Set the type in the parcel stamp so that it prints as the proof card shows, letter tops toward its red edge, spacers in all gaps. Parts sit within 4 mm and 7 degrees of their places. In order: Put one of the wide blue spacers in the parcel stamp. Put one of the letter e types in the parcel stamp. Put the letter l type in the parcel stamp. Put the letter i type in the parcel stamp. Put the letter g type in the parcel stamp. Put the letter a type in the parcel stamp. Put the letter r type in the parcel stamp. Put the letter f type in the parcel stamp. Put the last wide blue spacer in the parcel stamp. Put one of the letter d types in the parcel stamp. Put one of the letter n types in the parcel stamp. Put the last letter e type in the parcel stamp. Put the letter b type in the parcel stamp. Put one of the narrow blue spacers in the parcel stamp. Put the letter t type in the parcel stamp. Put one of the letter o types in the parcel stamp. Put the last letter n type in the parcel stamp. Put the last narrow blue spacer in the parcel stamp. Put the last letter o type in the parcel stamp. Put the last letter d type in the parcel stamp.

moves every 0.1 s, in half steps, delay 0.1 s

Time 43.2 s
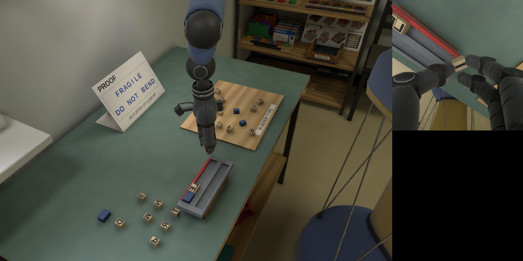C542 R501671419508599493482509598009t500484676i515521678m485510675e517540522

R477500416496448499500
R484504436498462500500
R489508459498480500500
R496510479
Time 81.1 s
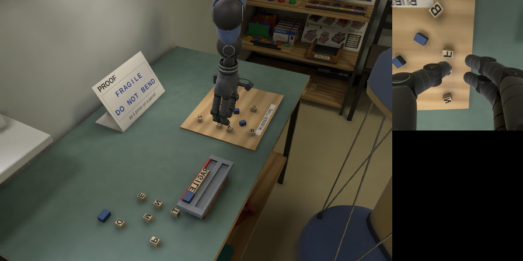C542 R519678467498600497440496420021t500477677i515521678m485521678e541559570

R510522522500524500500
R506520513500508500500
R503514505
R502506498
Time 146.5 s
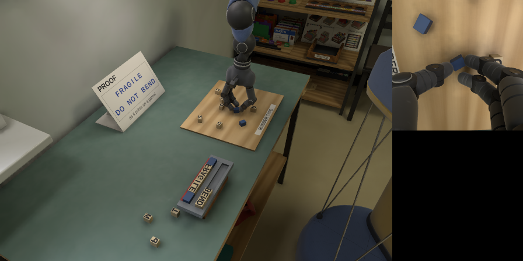C542 R532689497497600500414497552010t500482675i515520678m485510675e565559591

R502452498502504500500i500487496m500499500
R501442494502506502500e509468504
R497430481500508502500e503458496
R493424464500510502500e489456486
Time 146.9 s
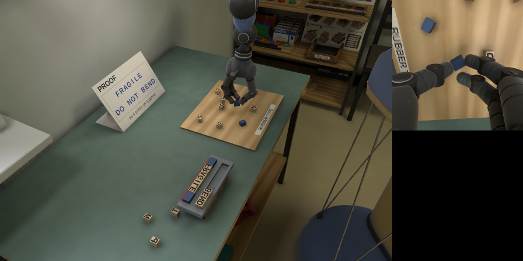C542 R532679496495600500416496554010t500482675i515520679m485509675e566553591

R485450430501514504500e443464446
R475480397501516504500e405468413
R470496380501514504500e390472391
R470498378501514504500e397482389
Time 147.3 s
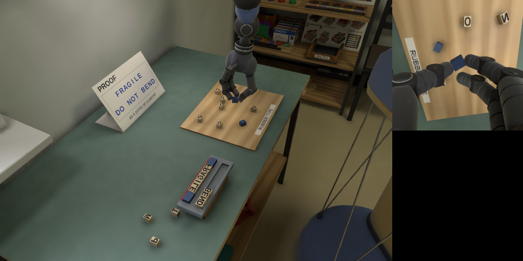C542 R528670483493600501421494561010t500482675i515520679m485509675e554546580

R474498379499516504500e408484385
R473496377499516504500e415486380
R472496379499514506500e425490380
R471496376499514506500e433494373
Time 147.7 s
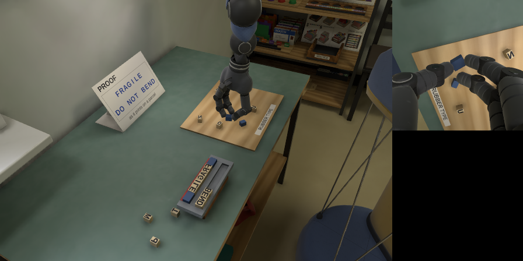C542 R521670457490600503429491570010t500482675i515520679m485509675e532541553

R471498376501516506500
R469498374501516504500
R469496374501516504500i500486495m500499500
R471496376499516506500e465502375
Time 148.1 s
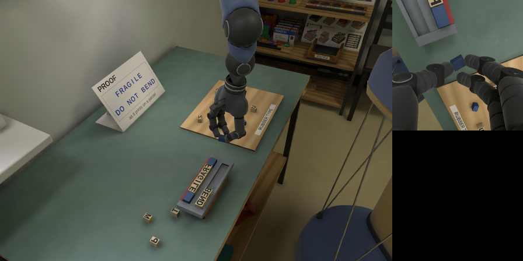C542 R514670431487599505438488578010t500482675i515520679m485509675e518540523

R474498381499514506500e472502379
R475498387501512506500e479502386
R478502404501510504500e487494396
R482508423499506504500e494496415
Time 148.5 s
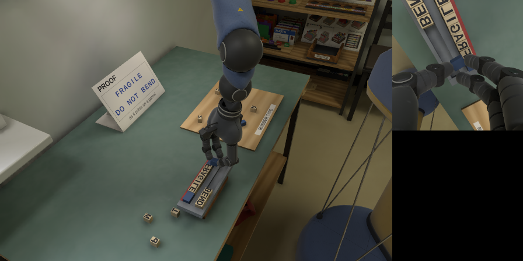C542 R508670406485599508447486584009t500482675i515519679m485508675e511540496

R489510453499504504500
R496514477
R500510492
hold
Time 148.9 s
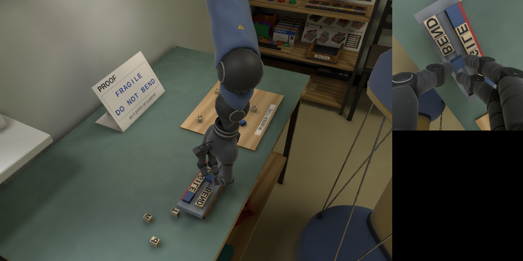C542 R505673394484598509451484586009t500482675i515519679m485508675e510540482

hold
hold
R505508497498504500500
R505518495496508499500
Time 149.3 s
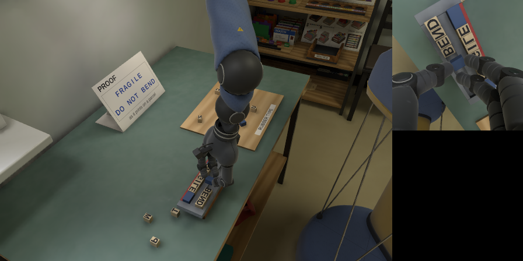C542 R505675393484598508452485586009t500482675i515519679m485508675e510541482

R505520497
R503514496
R503510496
R505508497
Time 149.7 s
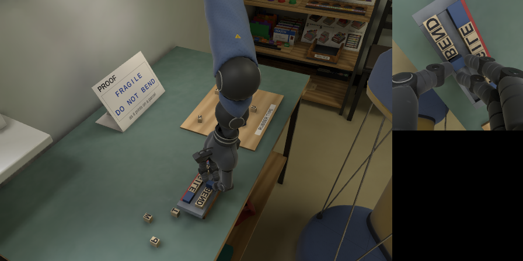C542 R505678393484598507454486588009t500482675i515519679m485508675e509544482

R507504497
R505502497
R503502496
R501502496498500498500
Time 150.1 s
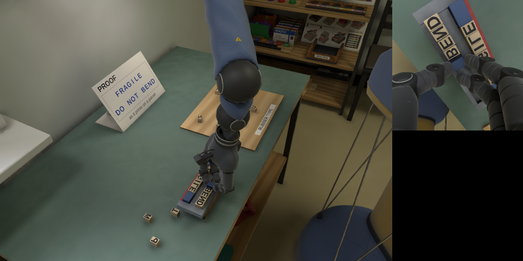C542 R505679393484598507454486587009t500482675i515519678m485508675e509545482

R499500496497500495500
R497500495t500507498i500485494
hold
R500500498500500500500
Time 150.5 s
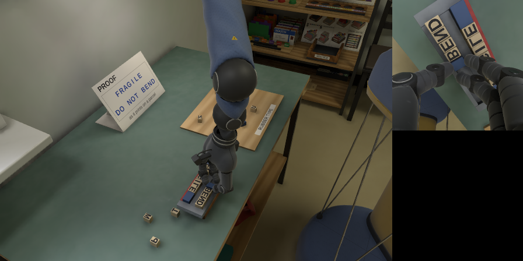C542 R505679392487599506453489588009t500482675i515519678m485508675e509545483

hold
hold
R502498498
hold
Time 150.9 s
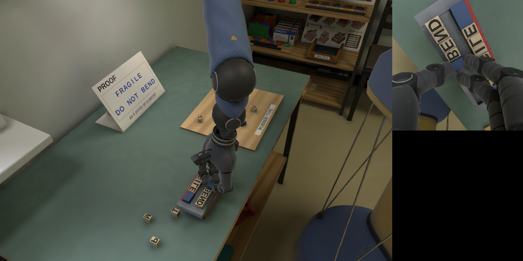C542 R505679392487599505453489588009t500482676i515519678m485508675e509546484

hold
hold
R502498498
hold
hold
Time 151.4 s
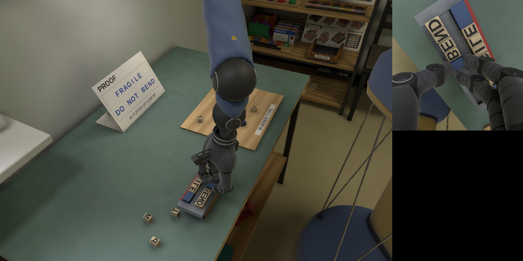C542 R505679392487599505453489588009t500482676i515519678m485508675e509545484

hold
Rt500506498i500490496
Rt500502499i500497499
Rt500499500i500501500m500501500
Rt500497500i500502500m500503500
hold
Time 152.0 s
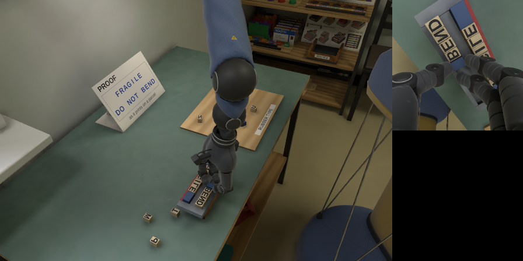C542 R505679392487599505453489588011t500481676i515520678m485508675e509545484

hold
hold
R502494498i500501500
R502486498
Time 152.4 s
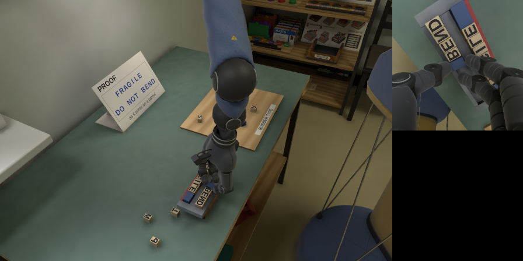C542 R505679392487599506453489588015t500479676i515521678m485511675e509545484

R502474498t500501500m500501500
R498466498500502498500i500499500m500505501
R485466491500506498500t500500501m500507502
R467474483499512496500m500507502
